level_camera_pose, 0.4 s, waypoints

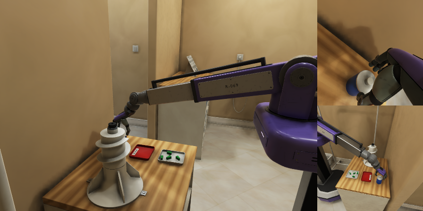R -204 493 1022, 6 100 -1, -95 6 30, 66, tips 15 9 122, 21 92 122, 4 87 123, -12 86 120, -28 84 106. Camera 584, 1 30 95, 100 -2 0
R449623506506600499405506530066t500500500i500500500m500500500r500500500l500500500

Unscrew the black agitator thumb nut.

R451601491505600498416505554043t500510500i500484501m500488500r500489500l501492501
